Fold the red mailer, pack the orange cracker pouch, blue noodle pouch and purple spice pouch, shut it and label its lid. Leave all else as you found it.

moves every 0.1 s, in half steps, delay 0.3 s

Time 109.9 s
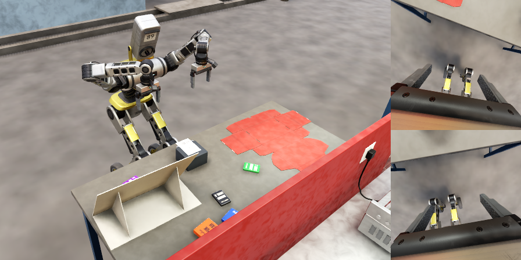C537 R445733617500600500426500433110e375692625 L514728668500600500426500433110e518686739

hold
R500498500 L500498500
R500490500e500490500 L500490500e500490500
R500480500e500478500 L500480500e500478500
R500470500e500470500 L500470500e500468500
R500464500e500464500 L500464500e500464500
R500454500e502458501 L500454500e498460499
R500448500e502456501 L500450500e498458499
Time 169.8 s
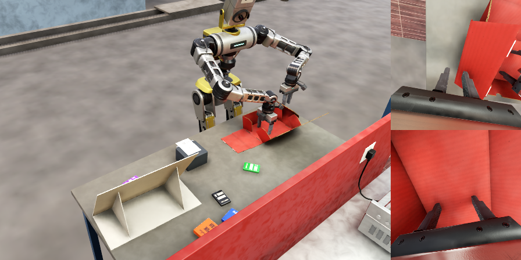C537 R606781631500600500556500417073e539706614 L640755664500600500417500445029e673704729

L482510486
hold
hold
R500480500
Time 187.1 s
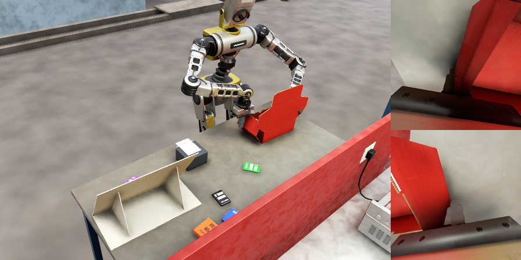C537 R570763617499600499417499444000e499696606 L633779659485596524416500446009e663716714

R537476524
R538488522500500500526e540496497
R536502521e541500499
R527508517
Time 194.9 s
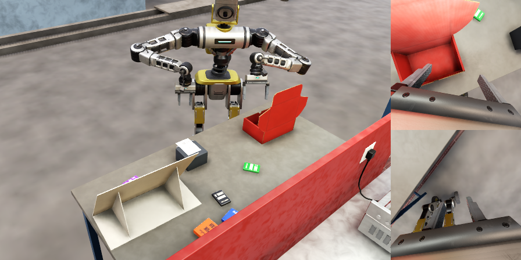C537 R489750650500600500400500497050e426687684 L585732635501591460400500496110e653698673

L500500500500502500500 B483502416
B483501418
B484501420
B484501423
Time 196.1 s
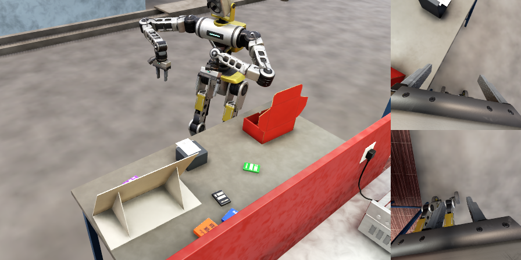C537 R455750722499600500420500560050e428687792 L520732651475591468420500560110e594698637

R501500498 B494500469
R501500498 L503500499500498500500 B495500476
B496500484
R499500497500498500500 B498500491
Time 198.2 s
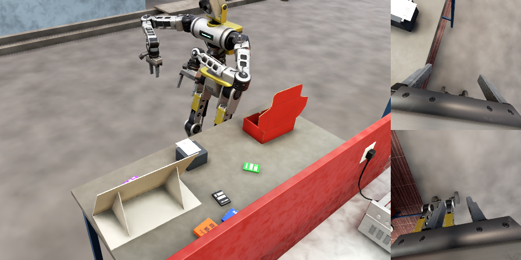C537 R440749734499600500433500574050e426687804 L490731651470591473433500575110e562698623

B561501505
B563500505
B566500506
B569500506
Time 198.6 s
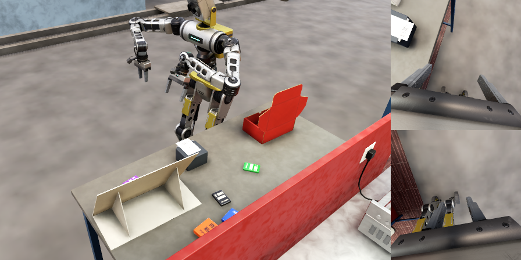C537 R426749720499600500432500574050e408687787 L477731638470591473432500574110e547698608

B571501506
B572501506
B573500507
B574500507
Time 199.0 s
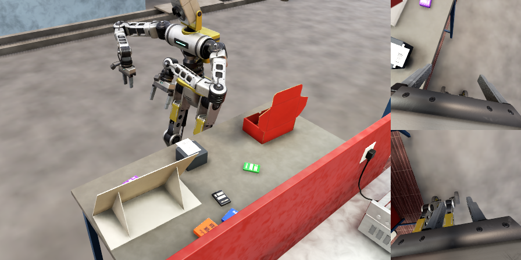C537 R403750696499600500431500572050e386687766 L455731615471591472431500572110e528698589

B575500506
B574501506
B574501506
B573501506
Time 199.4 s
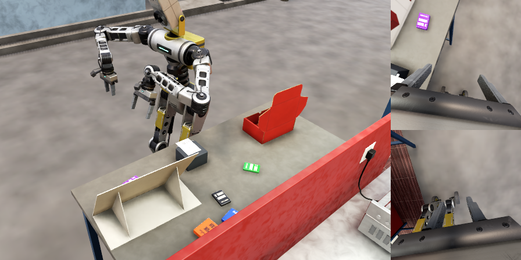C537 R380750672499600500430500571050e362687741 L434732592471591472430500571110e507698567

B571500506
B569500506
B567500506
B564500506
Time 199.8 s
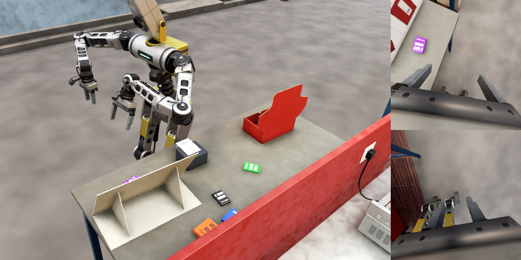C537 R358750647499600500428500570050e338687716 L413732568472591471428500570110e486698545

B561500506
B558501505
B554501504
B550500504
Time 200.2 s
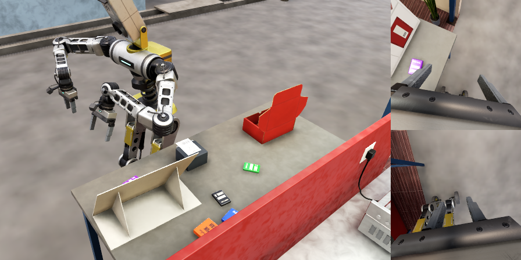C537 R338750624499600500427500568050e317687693 L394732547472592471427500568110e468698525

B546500504
B541500504
B536500503
B531500503
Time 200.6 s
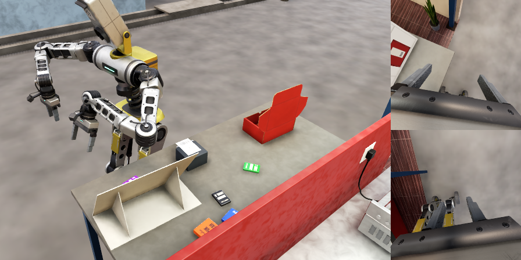C537 R322750606499600500426500567050e300687674 L379732529473592470426500567110e454698508

B526500502
B520500502
B515500501
B509500501
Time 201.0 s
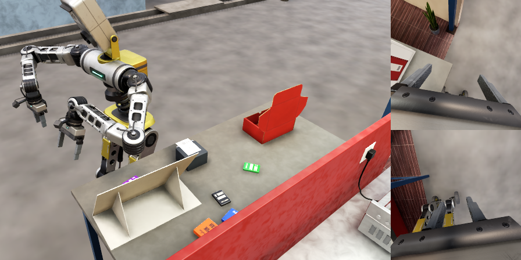C537 R311750593499600500425500567050e288687661 L369732516473592470425500567110e444698496

hold
hold
hold
hold
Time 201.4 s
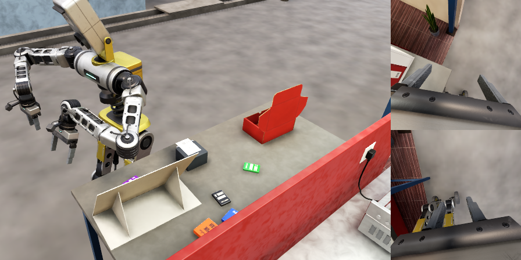C537 R306750587499600500425500566050e284687655 L365732511473592470425500566110e440698491

hold
L539470469501488498500
L581442437504474497500
L599432421505470498500
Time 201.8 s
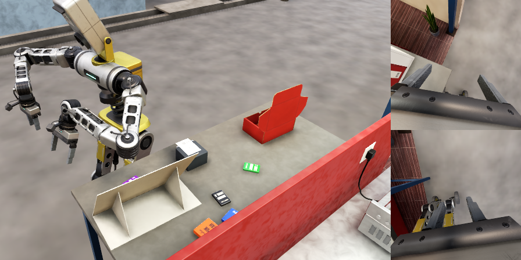C537 R306750587499600500425500566050e284687655 L365732511473591470425500566110e440698491

L597436420505470496500
L594440416505468496500
L595444415504468497500
L599450412505468498500
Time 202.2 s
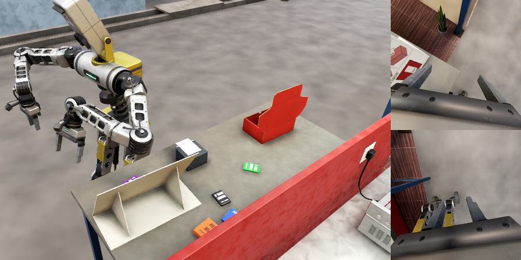C537 R306750587499600500425500566050e284687655 L376724503478592469418499557110e455691491

L601456413505468498500
L601464413505466498500
L605470413505466496500
L609482415506466497500
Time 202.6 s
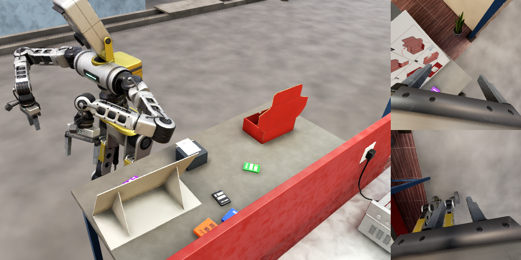C537 R306750587499600500425500566050e284687655 L400710482488594468406499534110e474683498

L611492419505466498500
L616504426504464500500
L619516434504464500500
L620530444505466498500
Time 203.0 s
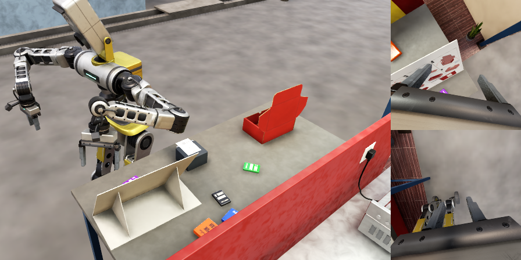C537 R306750587499600500425500566050e284687655 L422703464497596471400500509110e486678506

L620542453504466500500
L621556465504466500500e530486537
L620564478504468500500e527490535
L616572491504470500500
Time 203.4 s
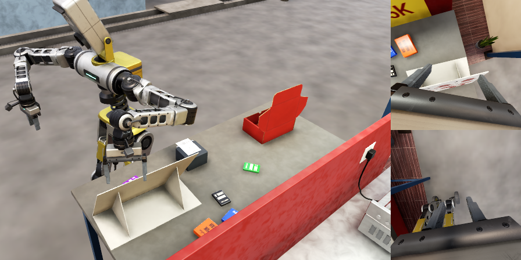C537 R306750587499600500425500566050e284687655 L448706449504597476401499483110e493674513

L611578500504472500500
L606582509502474501500
L602584516502476501500
L594582523504480502500
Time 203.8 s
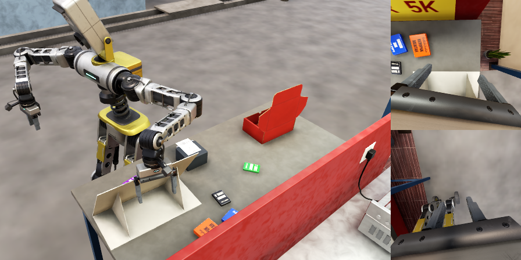C537 R306750587499600500425500566050e284687655 L474720444508598481408500460110e499671521

L587580528504482502500
L580576529502482501500
L576574531502484501500
L573574532502486501500
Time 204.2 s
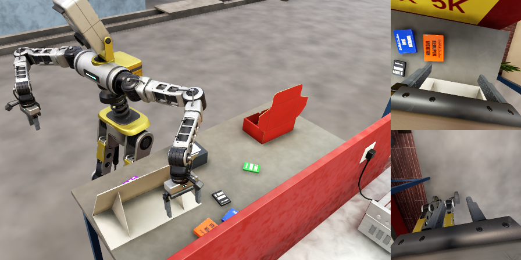C537 R306750587499600500425500566050e284687655 L496738448510598485417500444110e502669526

L568570529502486501500
L542542518500490500500
hold
L499500502
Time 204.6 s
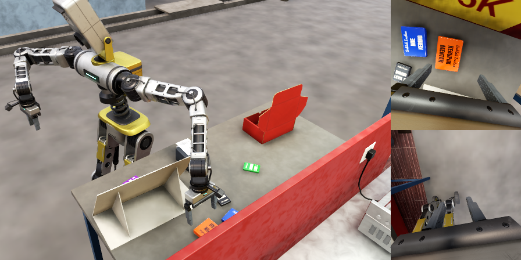C537 R306750587499600500425500566050e284687655 L513754454510599488425500434110e503669526

hold
L500506500
L496536498
L492568498
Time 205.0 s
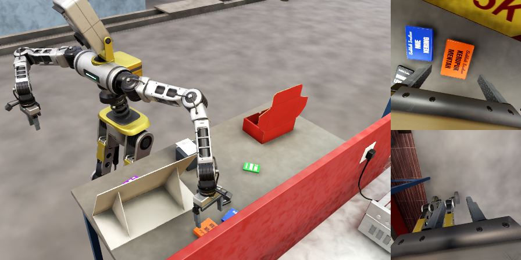C537 R306750587499600500425500566050e284687655 L519760457511599488428500431110e502670526

L492570498
L498558499
L500548500
L500544500
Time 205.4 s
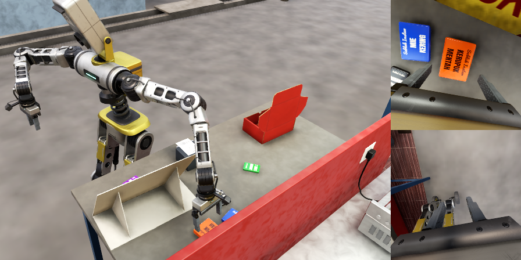C537 R306750587499600500425500566050e284687655 L518765457511599488427500431110e500673522

L500526500
L500508500
hold
L500500500502500501471
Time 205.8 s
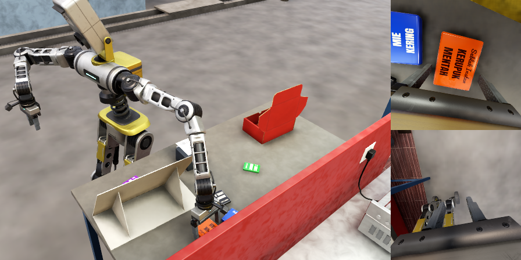C537 R306750587499600500425500566050e284687655 L517779457511599488427500431110e496678516

L500500500
hold
hold
hold
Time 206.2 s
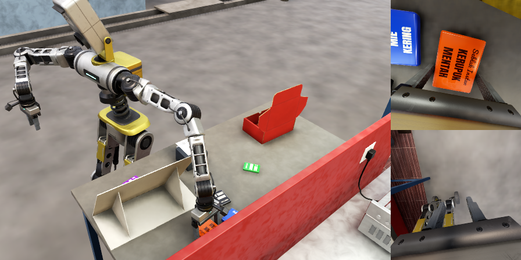C537 R306750587499600500425500566050e284687655 L518780457511599489427500431089e495679515

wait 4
L502498501
hold
hold
hold
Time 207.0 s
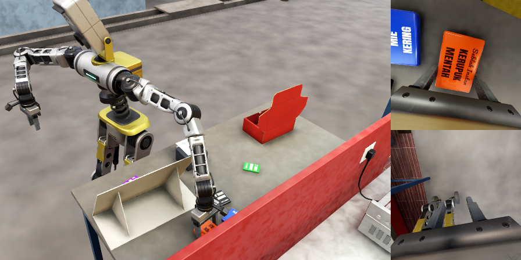C537 R306750587499600500425500566050e284687655 L517780457511599489427500431082e495679515

L500462500500500500494
L498424499
L488398496498502499500
L471392487500506500500e527472544
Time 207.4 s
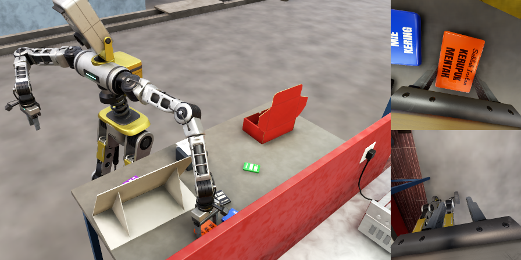C537 R306750587499600500425500566050e284687655 L518779457511599489428500431082e496678515

L446394474500510500500
L425402462500514500490
L414406461500516500490
L412410465500516500503
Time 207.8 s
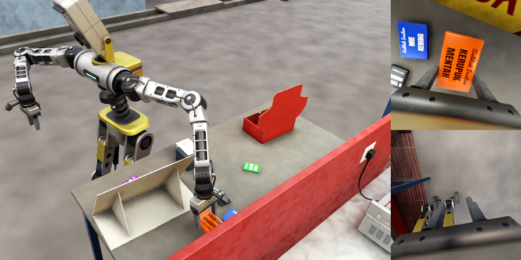C537 R306750587499600500425500566050e284687655 L515760455511599488426500433078e502671525

L443444479502510501500
L479482493
hold
hold
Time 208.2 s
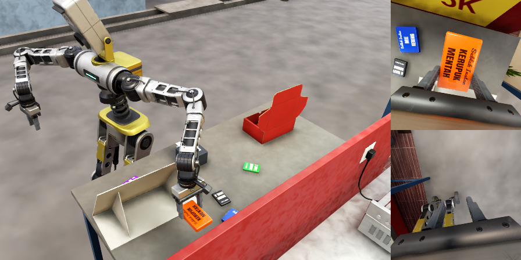C537 R306750587499600500425500566050e284687655 L498739448510599487419500441078e502670525

L500500500
hold
hold
hold
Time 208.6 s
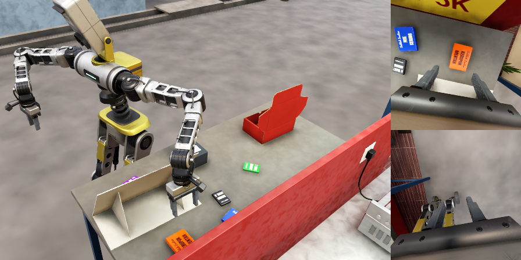C537 R306750587499600500425500566050e284687655 L495736447509599488418500442078e501670524

L496534491500500500510
L494568481502500501521
L494586477
L493584478502500501511
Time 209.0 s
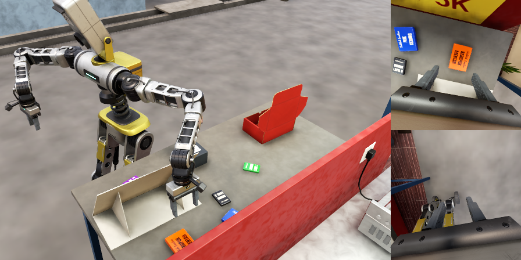C537 R306750587499600500425500566050e284687655 L495736447509599488418500442078e501670524

L493580478502502501500
L493574478501502503500
L496548486
L499516497500500500500
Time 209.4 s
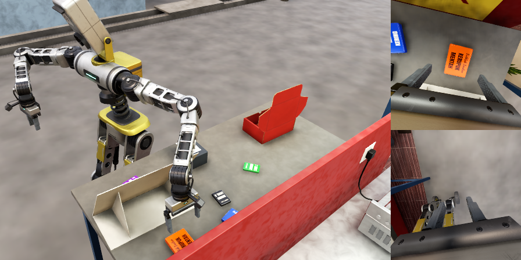C537 R306750587499600500425500566050e284687655 L494753442508599489418500442110e496675516

hold
L500498500
L500504500
L499532502
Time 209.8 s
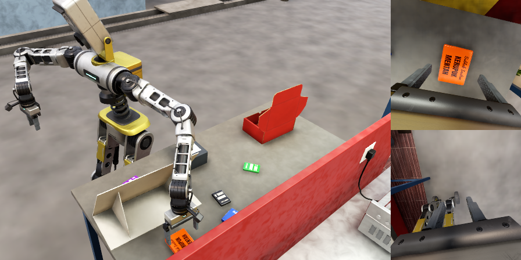C537 R306750587499600500425500566050e284687655 L493763439507599490418500443110e492679511

L500558504
L499560502
L500550500
L500544500
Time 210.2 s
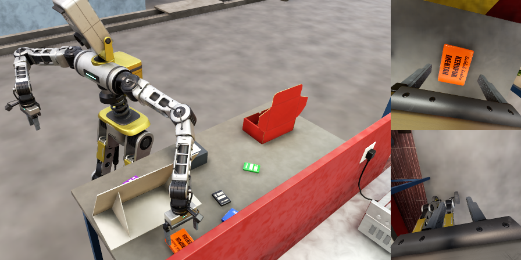C537 R306750587499600500425500566050e284687655 L493766440507599490418500443110e491680510

L499540502
L500524500
hold
L500500500
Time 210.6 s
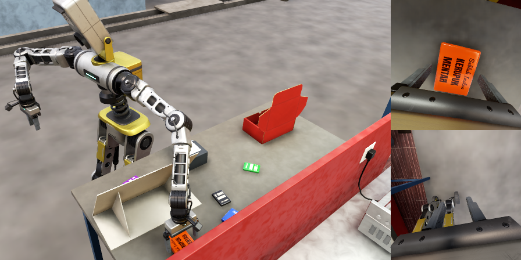C537 R306750587499600500425500566050e284687655 L493777440507599490418500443110e487685507

L499500502500500500467
L500500500
hold
hold
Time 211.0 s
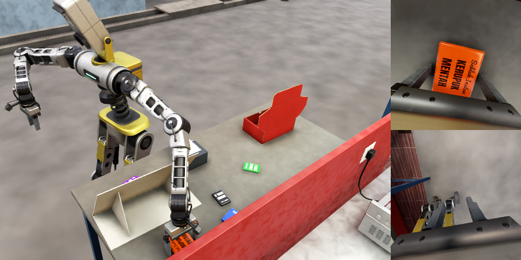C537 R306750587499600500425500566050e284687655 L493781440507599490418500443110e486687506

hold
hold
L500470500
L500438500
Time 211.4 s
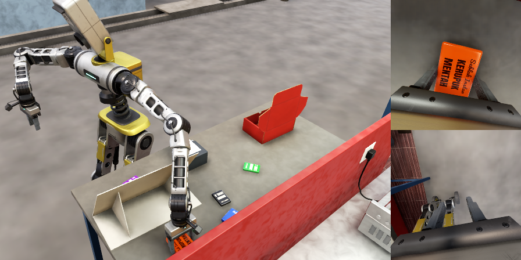C537 R306750587499600500425500566050e284687655 L493781440507599490418500443080e486687506

L501418503
L496412503500502500500
L495402504498504499500
L494394506498506499500
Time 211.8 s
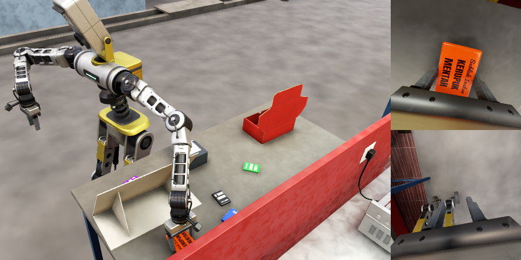C537 R306750587499600500425500566050e284687655 L493774440507599490418500443079e488683508

L496388507498508499500
L494388508498508499500e524482531
L488390510498508499500e520492526
L484392512498508499500
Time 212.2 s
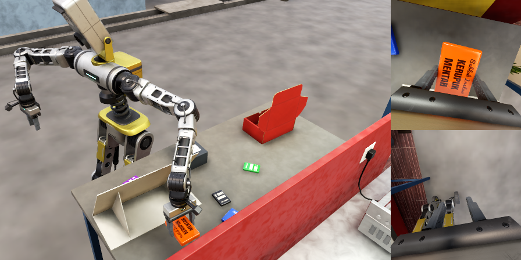C537 R306750587499600500425500566050e284687655 L492753441508599488416500445079e495675515

L476396519498510499500
L466400525496514498500
L455404530496516498500
L447412535496518498500
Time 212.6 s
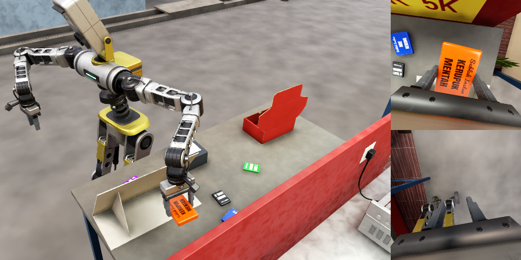C537 R306750587499600500425500566050e284687655 L490732443508599487414500450079e500672521

L435426540496518498500
L425442546498518499500
L414462552500520500500
L403478555500522500500
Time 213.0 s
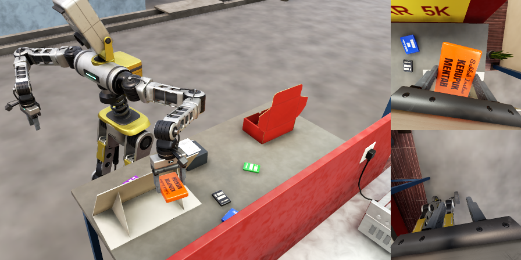C537 R306750587499600500425500566050e284687655 L481708450507598482408500461079e502670525

L395490557500524500500
L392502558502524501500
L395514557504522502500
L396524556504522502500
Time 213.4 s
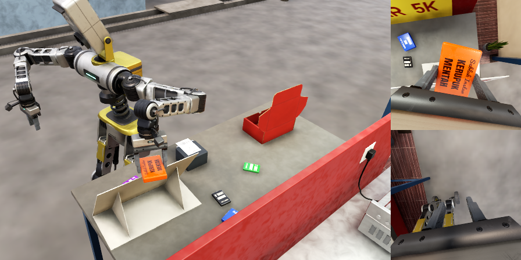C537 R306750587499600500425500566050e284687655 L463698460506598480403501475079e502670525

L400538551504524502500
L408552546504524502500
L415564541506524501500
L419574536506526501500
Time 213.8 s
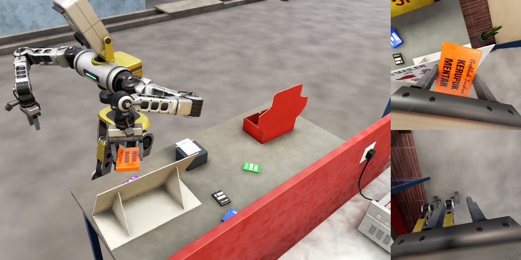C537 R306750587499600500425500566050e284687655 L441700472503598479400501491079e498672518

L422578536506526501500
L429574532504522500500
L455546521504514502500
L485516508
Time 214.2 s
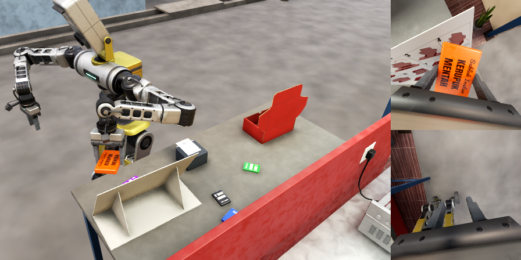C537 R306750587499600500425500566050e284687655 L422713481499598482400501510079e490676510

hold
hold
hold
hold
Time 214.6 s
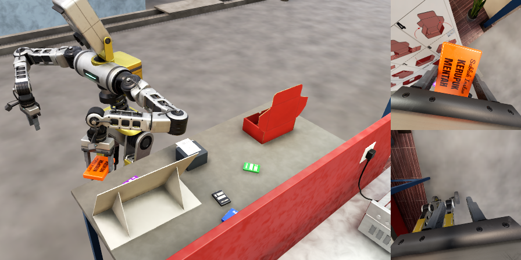C537 R306750587499600500425500566050e284687655 L412724486497599485402500521079e485680505

hold
L499498497
hold
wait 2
B499500500
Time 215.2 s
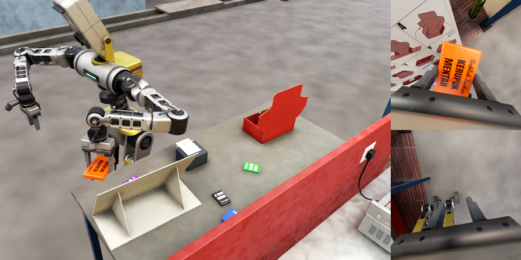C537 R306750587499600500425500566050e284687655 L412724485496599485402500521079e485680505

B494500501
B488500501
B481500502
B475500502
B469500503
B464500503
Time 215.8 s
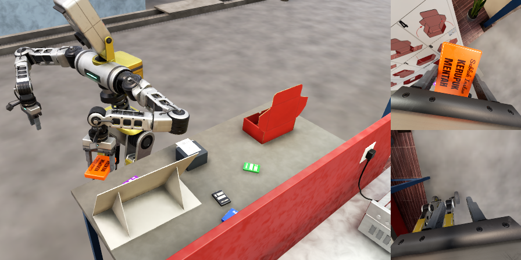C537 R308750589499600500425500566050e285687657 L414724487497599485402500520079e487680507

B458500504
B453500505
B449500505
B444499505
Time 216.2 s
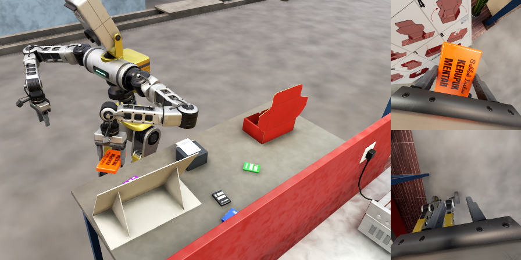C537 R317750598499600500424500565050e293687665 L424724497497599485402500520079e496680517

B440499506
B437500506
B434500506
B431500506
